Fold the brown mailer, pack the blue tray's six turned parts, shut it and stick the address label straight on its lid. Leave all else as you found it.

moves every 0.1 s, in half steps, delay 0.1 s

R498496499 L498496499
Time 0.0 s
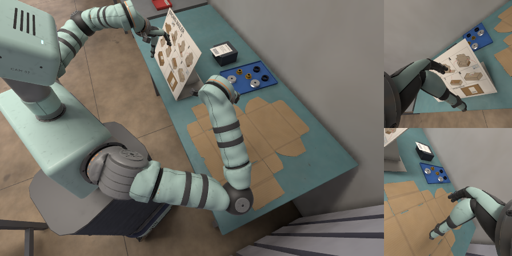C560 R528635348500600500567500574081t513490603i518589604m503590605e527633272 L465627421500600500433500426080t513510603i518411604m503410605e386606437

R496490498e504462479 L496490498e494476499
R495474497e505394449 L495474497e480432495
R495454497501500498500e499356444 L494454495501500498500e475404488
R496444496e490362457 L494444495e479402483
R497444496e487384471 L496444498e484410483
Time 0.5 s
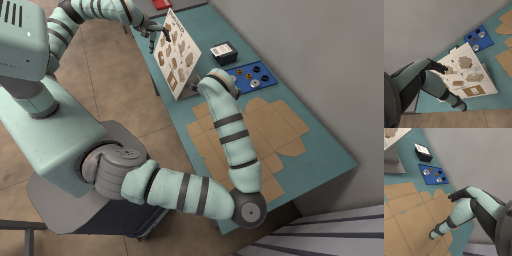C560 R528627348501600500567500574081t513490603i518589604m503590605e527606261 L464618420500600501433501426080t513510603i518411604m503410605e381587434

R498450499e488406483 L499452502e488422483
R501462503e490424488 L500464504e489434486
R501478503e493444492 L500478504e494452490
Re496470496 Le496474494
L498498499
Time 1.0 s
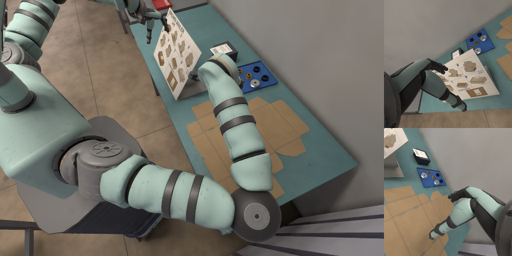C560 R528619348500600500567500574081t513490603i518589604m503590605e525587258 L465610421500600500433500426080t513510603i518411604m503410605e379571431

R497496501
hold
hold
R498494499
R505492509503498499500
